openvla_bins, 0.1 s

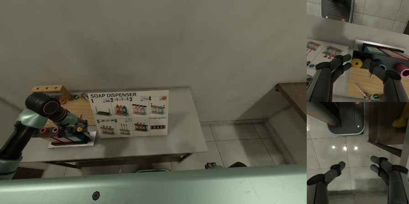R 299 391 614, 0 56 83, -5 -83 56, 59, tips 0 -39 145, 12 38 146, -12 38 146. L -379 140 606, 0 56 83, -98 15 -10, 30, tips 0 24 146, 12 -23 146, -12 -23 147. Base. Camera 1545, 0 -56 -83

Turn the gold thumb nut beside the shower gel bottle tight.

128 128 128 128 128 128 122 128 128 128 128 128 128 128 128 128 129 129 128 128 105 95 61 128 128 128 128 128 128 128 128 128 128 128 128
